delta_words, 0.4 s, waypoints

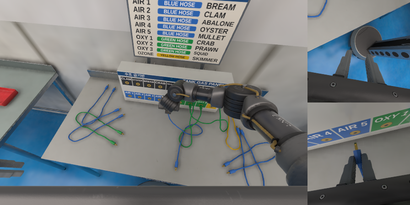R 89 718 473, 7 89 44, 99 1 -17, 14. L -491 555 99, 54 84 9, 59 -30 -75, 30. Base. Head 0 54. Camera 791, 0 81 58, 100 0 0

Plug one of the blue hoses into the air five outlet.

R right 2 down 2 away 2 tipaway 0 close 14 L right 0 B500500500 E499501
